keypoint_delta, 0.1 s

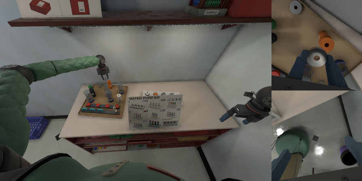R 540 503 235, 0 100 0, 99 0 -12, 110. L -314 646 766, 0 100 0, 93 0 36, 36. Base. Head 7 47. Camera 819, 0 74 68, 100 0 0

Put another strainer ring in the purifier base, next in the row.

R500500500500500500500500500 L548487480492501495509500505 B500500500
